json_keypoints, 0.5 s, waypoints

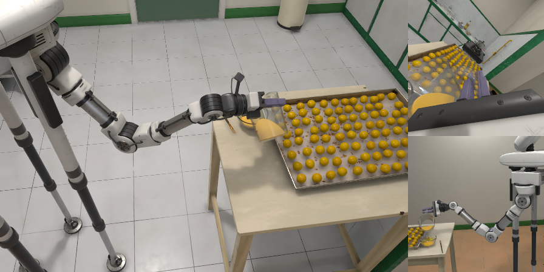R 613 -629 215, 75 -66 -10, -30 -47 83, 10. Camera -184 -902 948, 55 38 -75, 60 -80 2
{"arm": {"points": [523.7, -550.7, 227.3, 617.8, -622.6, 203.0, 608.9, -636.4, 227.6]}}

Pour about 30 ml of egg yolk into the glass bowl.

{"arm": {"points": [532.9, -536.4, 225.1, 624.4, -612.4, 206.0, 619.8, -619.8, 224.0]}}
